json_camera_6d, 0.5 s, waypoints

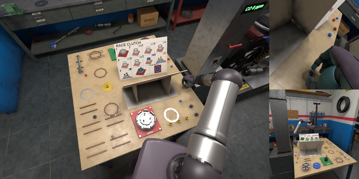R 406 -34 1061, 0 53 85, -42 -77 48, 14, tips 15 26 124, 15 67 125, 6 43 74, -10 40 66, -21 39 60. Base. Camera 913, 0 -53 -85
{"arm": {"position": [0.406, -0.034, 1.061], "rotation": [-0.910, 0.353, -0.219, -0.415, -0.772, 0.481], "gripper": 0.014, "thumb": [0.015, 0.026, 0.124], "index": [0.015, 0.067, 0.125], "middle": [0.006, 0.043, 0.074], "ring": [-0.010, 0.040, 0.066], "little": [-0.021, 0.039, 0.060]}, "base": [0.000, 0.000, 0.000]}

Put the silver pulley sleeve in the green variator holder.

{"arm": {"position": [0.406, -0.032, 1.064], "rotation": [-0.910, 0.353, -0.218, -0.415, -0.773, 0.480], "gripper": 0.000, "thumb": [0.016, 0.032, 0.123], "index": [0.016, 0.057, 0.124], "middle": [0.006, 0.043, 0.072], "ring": [-0.010, 0.040, 0.066], "little": [-0.022, 0.039, 0.058]}, "base": [0.000, 0.000, 0.000]}
